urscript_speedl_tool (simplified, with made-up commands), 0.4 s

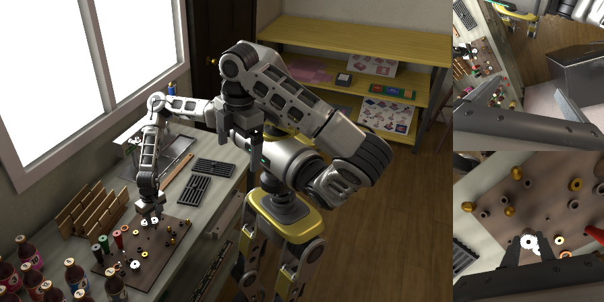R -298 1062 989, 0 100 -1, -67 -1 -74, 32. L 19 481 651, 0 100 0, 57 0 -82, 110. Base. Camera 1124, -1 59 81, 100 1 0

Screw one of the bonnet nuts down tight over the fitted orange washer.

right: speedl(in_tool([-0.111, -0.112, -0.140, 0.00, -0.01, 0.08]), a=5)
right: rq_move(255)
left: speedl(in_tool([0.000, 0.000, 0.000, 0.00, 0.00, 0.00]), a=5)
left: rq_move(0)
set_base([0.000, 0.000, 0.000])
